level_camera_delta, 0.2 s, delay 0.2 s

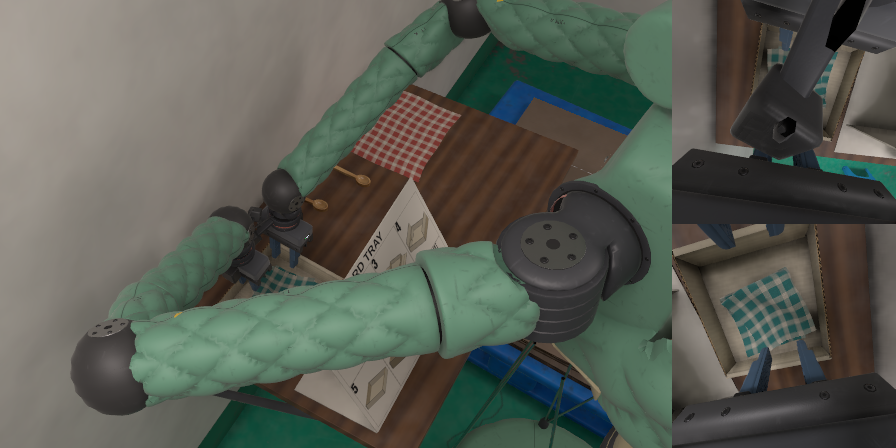R -119 1441 968, -5 100 -7, -83 0 55, 36. L -185 1391 875, 7 99 10, 83 -1 -56, 22. Base. Camera 1534, 0 81 59, 100 1 0

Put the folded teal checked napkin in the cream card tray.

R503536498505500497500 L501500501 B500500500
